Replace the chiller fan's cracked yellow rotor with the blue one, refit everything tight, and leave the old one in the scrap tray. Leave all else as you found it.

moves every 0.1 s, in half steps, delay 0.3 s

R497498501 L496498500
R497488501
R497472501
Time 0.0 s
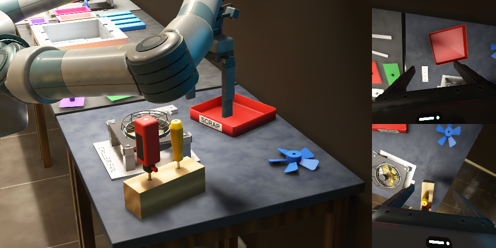C525 R511641573500600500559500419128e489587492 L510646687500600500559500419128e428590707

R497458501
R496454500
R496462500 L497498501
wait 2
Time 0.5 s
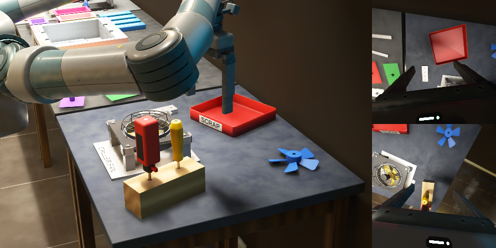C525 R511638573500600500559500419128e489586492 L510646687500600500559500419128e428590707

hold
R497498501
hold
hold
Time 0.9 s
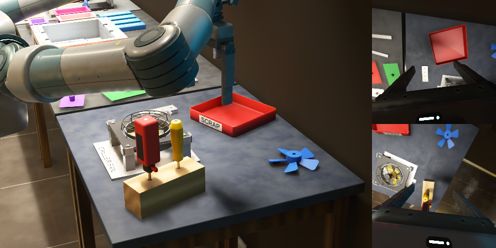C525 R511633572500600500559500419128e489584493 L510646687500600500559500419128e428590706

R495496501
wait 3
B499500498
B494497489
B485492472
B475487454
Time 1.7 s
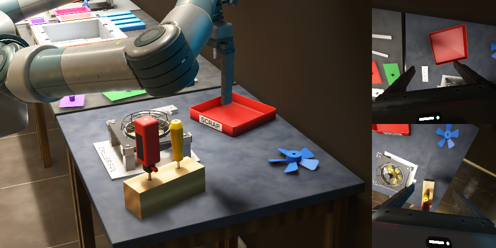C525 R510633573500600500559500419128e489584493 L510646687500600500559500419128e428590706

B468484442
B466483437
B467484439
B473486449
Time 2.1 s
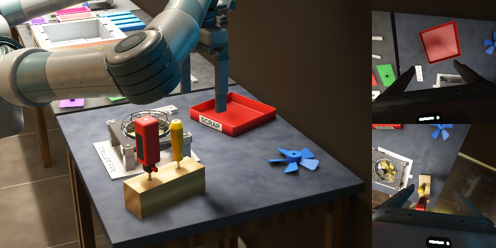C525 R506633557499600499553500415128e478584478 L514646672500600499553500415128e433590696

B481490464
B492496483
hold
hold
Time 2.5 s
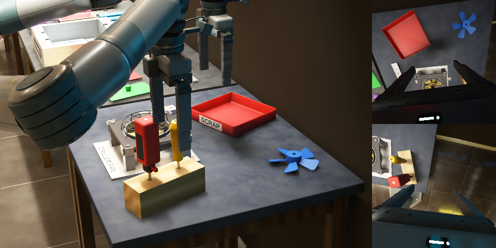C525 R489633517500600501538501407128e449584446 L517645628500600501538501407128e442590668

hold
hold
hold
hold
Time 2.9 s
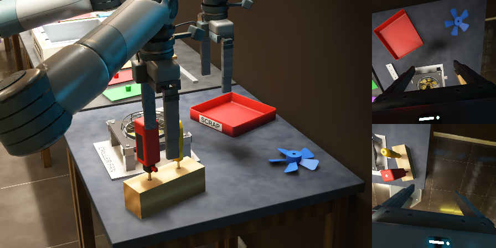C525 R486633513500600500535500406128e444583442 L517646624500600500535500406128e443590664

hold
hold
hold
hold
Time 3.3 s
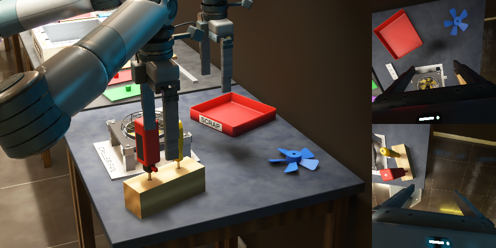C525 R486633512500600500535500406128e443584441 L517645622500600500535500406128e443590663

hold
R491500527500494500460
R485500556500488500460
R475502592500482500460
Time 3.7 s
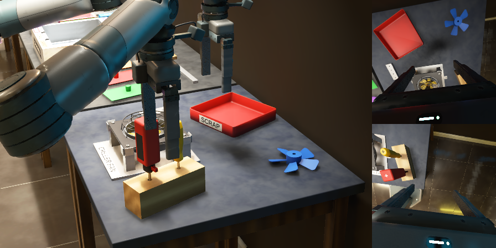C525 R486633512500600500535500406128e443584441 L517646623500600500535500406128e443590663

R470502615500478500484e551442566
R465504628500474500500e558436582
R464506630501474498500e557436588
R465506624503474499500e555446591
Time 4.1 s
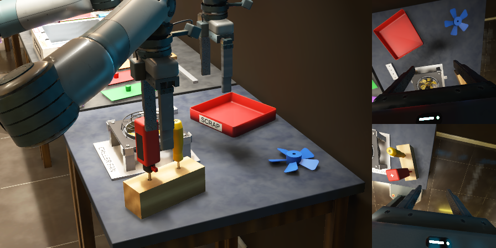C525 R484634519500600500540500408082e447580445 L517646623500600500535500406128e443590663

R468506614503478499500e549454588
R475502592502482501500
R480502572502486501500
R486500543
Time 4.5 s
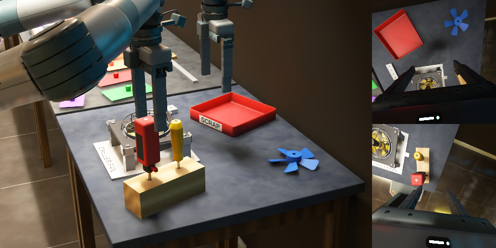C525 R479635541500600499553499415076e456569459 L517646623500600500535500406128e443590663

hold
hold
hold
hold
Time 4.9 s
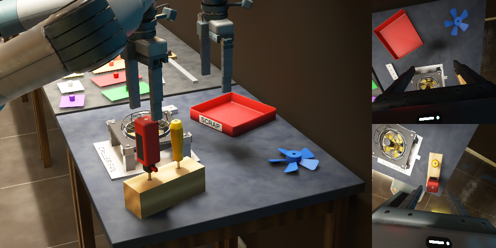C525 R476636554500600499560500420076e462564470 L517646623500600500535500406128e443590663

hold
R498520503
R498544503
R498572503e520528505
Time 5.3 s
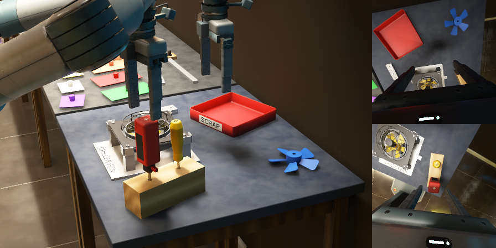C525 R475636554500600500561500421076e462564471 L517646623500600500535500406128e443590663

R499586502e522532506
R497586501
R497578501
R497562501
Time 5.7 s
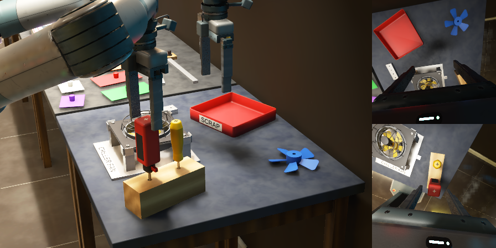C525 R475644555499600500561500420076e464567471 L517646623500600500535500406128e443590663

R497546501
R496526502
hold
hold
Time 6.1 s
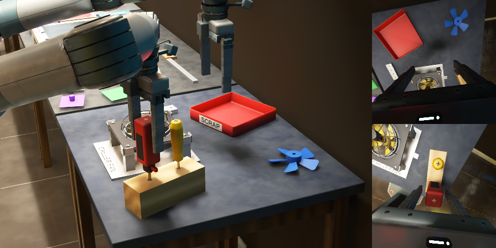C525 R475657555499600500561500421076e467572472 L517646623500600500535500406128e443590663

hold
R497498501498498499460
R497498501498498499460
R497498501500500500460
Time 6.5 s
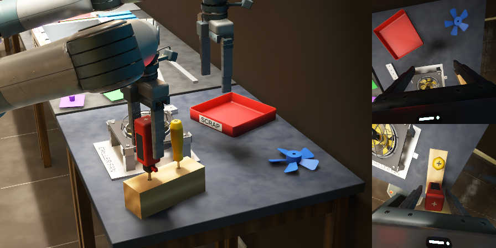C525 R475659555500600500561500421076e468574472 L517646623500600500535500406128e443590663

R497498501500500500490
R497498501500500500490
R497498501500500500490
hold
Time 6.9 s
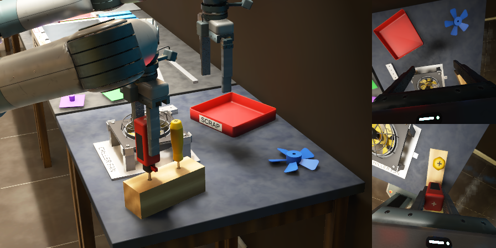C525 R475659555500600500561500421042e468574472 L517646623500600500535500406128e443590663

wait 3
R497470501e493484500 L469494497494494513464
R497438501e486470501 L442490491489488526500
R496396502e476454497 L419486486484482537500
R495372509e476448502 L413482485481480540500
R483380536499496497500e488440532 L413482482480480541500e498510511
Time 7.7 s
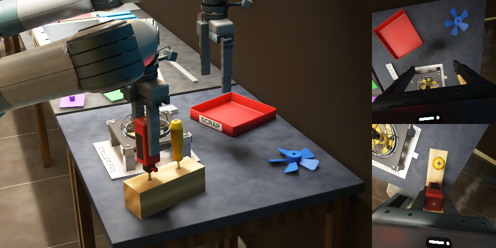C525 R475659555500600500561500421042e468574472 L516646622498600500536500407126e443590663

R470406573500490500500e505438566 L415482482478480540500e499512518
R456442604500486500500e521440601 L415484482478480540500e497524524
R449468623500484500500e527446622 L415484482476480539500
R446486628500486500500e528456631 L417484478474480538500
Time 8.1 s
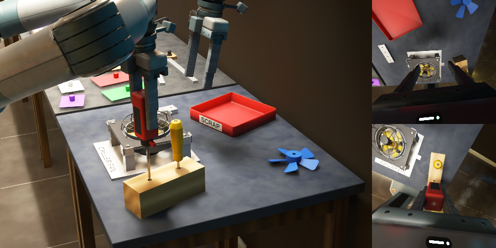C525 R475641556500600500561500421042e464565472 L503643620477597488546500411092e443592666

R446496628501486498500e527464633 L418484476474480538500
R450500617502488501500e522474623 L418484474473480537500
R455504601503488499500e516484608 L418486474472480535500
R467502578502492501500e512492584 L421486473470480534500
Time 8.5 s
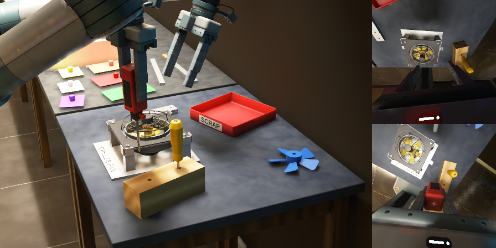C525 R467634575500600499568499426042e467555491 L490641616459587472556500417092e441596672

R475502557500494500500e508496563 L423488470470480534500
R485500533500496500500e505500538 L428494464468480534500
Re503502518 L432502459469482532500
L439516454477488523500
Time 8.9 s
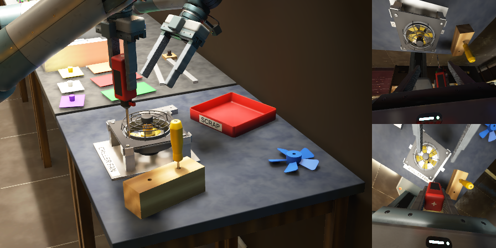C525 R460634593500600500573500431042e470551510 L476639612447571454565500424092e438605683

L444526450
L449532448
L455532454
L463526464
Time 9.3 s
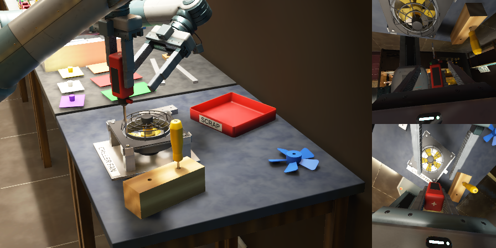C525 R458635597500600499574500432042e470550515 L465639605442552438573500432092e433617692

L473520475
L483512485
hold
R497496501
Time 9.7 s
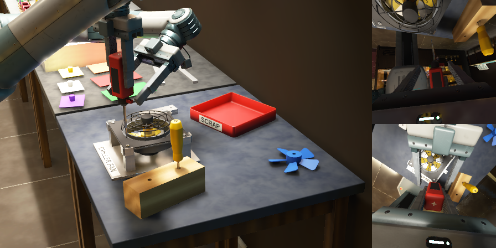C525 R458635597500600500574500432042e470550515 L457645597441550436573500432092e432623693

hold
hold
hold
hold
R497496498 L496496500
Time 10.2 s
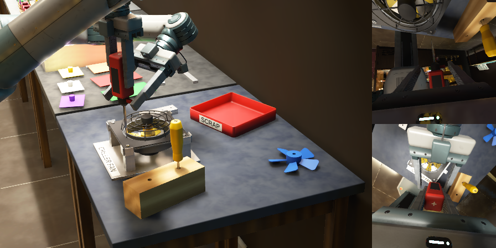C525 R458635597500600500574500432042e470550515 L456646595441550436573500432092e432625694

hold
hold
R498496499
hold
hold
L497498501500500500464
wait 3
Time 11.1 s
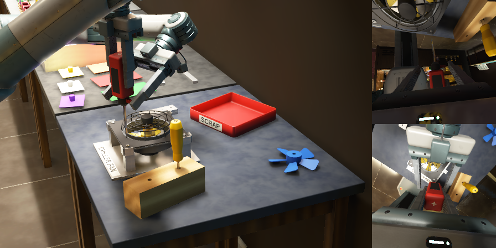C525 R459635597500600500574500432042e470550515 L455646595441550436573500432092e432625694

hold
hold
L498498499500500500536
hold
hold
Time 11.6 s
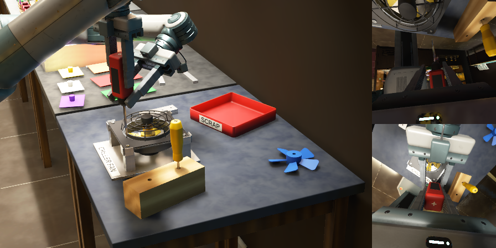C525 R459635597500600500574500432042e470550515 L455646596441549436573500432056e432625694

hold
L503492507
L515482521
L533468539
L549456555
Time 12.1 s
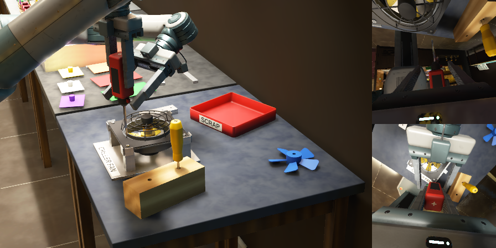C525 R459635597500600500574500432042e470550515 L455646595441549436573500432092e432625694

L543462575507502492460
L524480599515506483460
L500504619524510475460e476450544
L480524630530514469466e461450561
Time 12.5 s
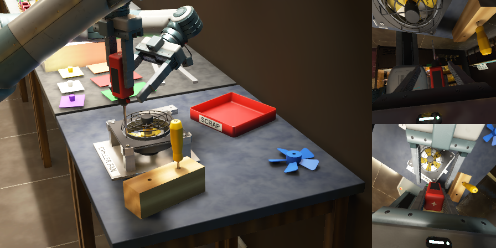C525 R459635597500600500574500432042e470550515 L460642601441549436573500432092e432622693

L468536630531516468500
L464542630531516468500
L460544628530516466500
L461544626530514466500e425460578
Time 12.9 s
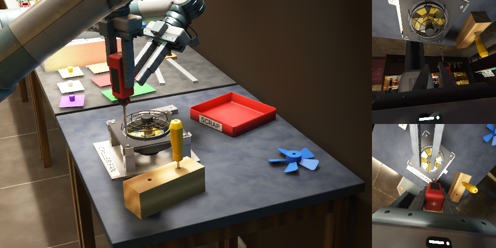C525 R459635597500600500574500432042e470550515 L463641619445563445570500429022e428614700

L459542625529514464500e422456575
L458542624529514464500e416464573
L458544624528516465500e410486572
L459544622526516464500
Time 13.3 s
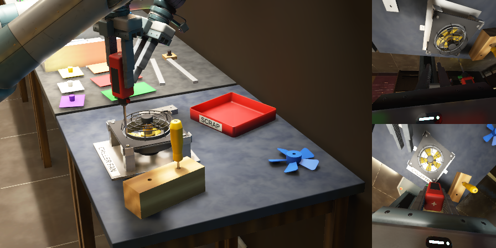C525 R459635597500600500574500432042e470550515 L457649641455581462564499423022e417609713

R498500499 L459544622526516464500
R498506499 L457544621524514463500
R498512499 L459540613523514465500
R498516499 L464536602520512467500
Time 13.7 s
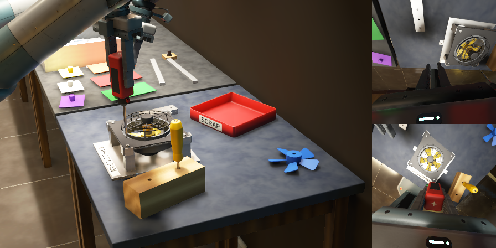C525 R458635597500600500574500432042e470550515 L450656662471593479557499418022e402604726

R498516499 L472528581517510473500
R499514497 L477520561512508479500
R499508497 L484512537508506486500
L491506518
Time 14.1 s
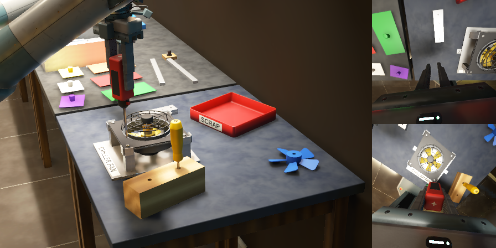C525 R458637597500600500574500433042e471551515 L443664682490599494550499413022e383607737

hold
hold
hold
hold
